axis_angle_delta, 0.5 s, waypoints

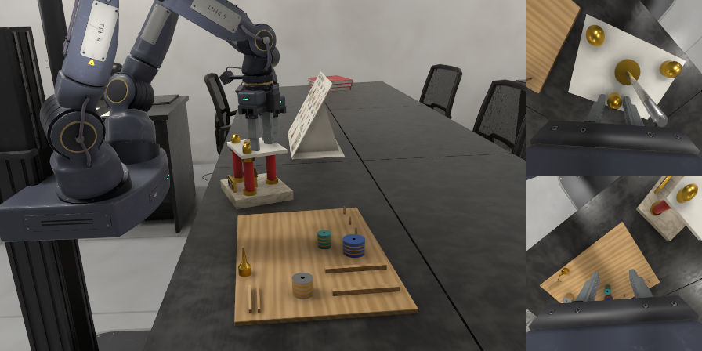R 443 -98 222, 0 0 -100, 46 89 0, 54. L 456 178 166, 1 0 -100, -58 82 0, 33. Base. Camera 481 -1149 483, -4 95 -31, 100 2 -6

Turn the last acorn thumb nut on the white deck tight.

right position: 0.0 0.0 0.0
left position: 0.0 0.0 -0.1; rotation: -0.02 0.01 1.00 38.6; gripper: 2.1
base: 0.0 0.0 0.0
